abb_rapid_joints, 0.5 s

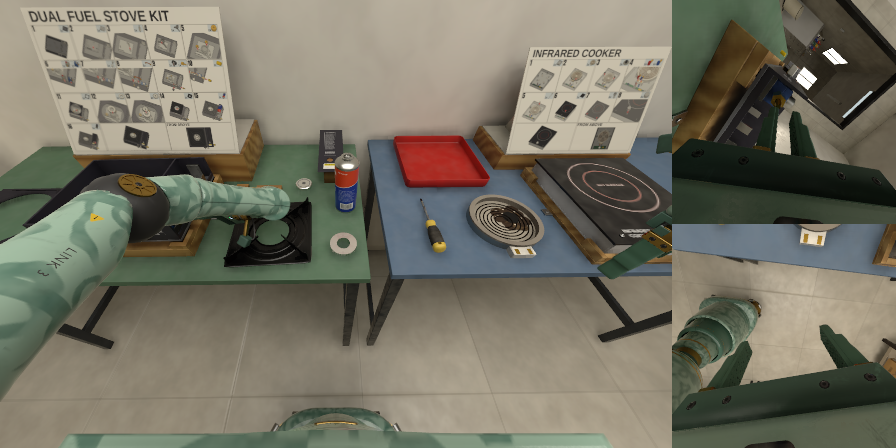R joints 91 93 -68 125 144 -127 58, 333 -430 256, 0 0 -100, 34 -94 0, 92. L joints 87 11 -131 53 125 -158 -35, 549 361 113, -7 99 -12, -42 7 90, 17. Torso joints 314. Base. Head 0 50. Camera 153 -2 546, 64 0 -76, 0 -100 0
T_ROB_R: MoveAbsJ [90.8,93.4,-68.5,124.9,143.7,-127.1,57.7], vmax, fine, tool0;
T_ROB_R: g_MoveTo 91.8;
T_ROB_L: MoveAbsJ [87.3,10.7,-131.2,53.2,124.7,-157.6,-35.0], vmax, fine, tool0;
T_ROB_L: g_MoveTo 16.7;
Set_torso [314.3];
Set_base [0.0,0.0,0.0];
Set_head [0.0,49.9];

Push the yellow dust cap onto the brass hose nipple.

T_ROB_R: MoveAbsJ [90.8,93.4,-68.4,125.0,143.8,-127.2,57.9], vmax, fine, tool0;
T_ROB_L: MoveAbsJ [87.5,11.4,-131.4,54.0,124.1,-157.6,-34.9], vmax, fine, tool0;
T_ROB_L: g_MoveTo 16.3;
Set_base [0.1,0.7,0.1];
